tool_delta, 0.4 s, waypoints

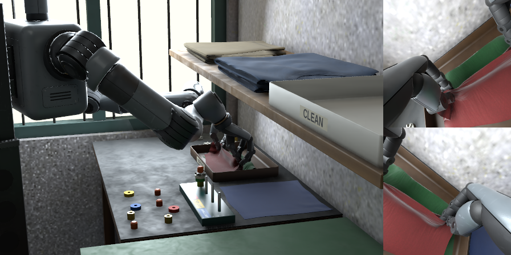R 143 586 1808, -1 100 1, 97 1 26, 0, tips 10 49 118, 23 45 123, 6 63 124, -13 49 121. L 101 589 1961, -1 100 -1, -97 -1 -25, 0, tips 17 -35 122, 23 -47 124, 6 -47 124, -13 -48 121. Base. Camera 633, 0 26 97, 100 1 0

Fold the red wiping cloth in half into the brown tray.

R499528508499498501500t513531479i498475485m500488495r500500500 L499474506500499499500t507458476i498527484m500513492r500500500 B500500500
